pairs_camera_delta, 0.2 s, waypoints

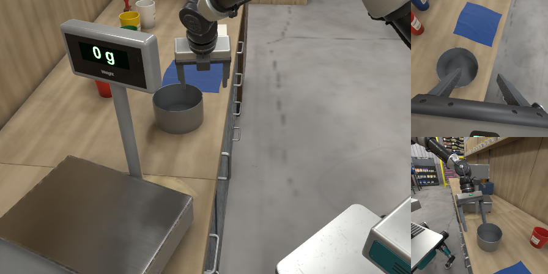R -4 -145 1025, 2 40 91, 100 -4 0, 99. Camera 685, -3 -77 -64

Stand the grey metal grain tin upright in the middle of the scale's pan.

position x=-10 y=+4 z=+39 rotation rx=+0.8 ry=-0.1 rz=+0.6
